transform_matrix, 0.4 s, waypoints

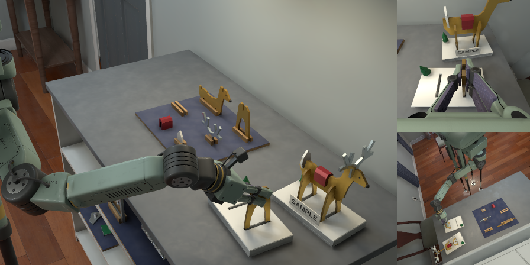R 509 -690 933, 76 -28 -59, -34 -94 0, 5. Base. Camera -220 -1204 1677, 60 59 -55, 70 -71 1
matrix: 0.554 -0.339 0.761 0.509 -0.197 -0.941 -0.276 -0.690 0.809 0.003 -0.587 0.933; gripper: 0.005
base: 0.000 0.000 0.000

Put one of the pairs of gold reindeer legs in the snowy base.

matrix: 0.563 -0.340 0.753 0.509 -0.203 -0.941 -0.272 -0.692 0.801 0.000 -0.599 0.928; gripper: 0.000
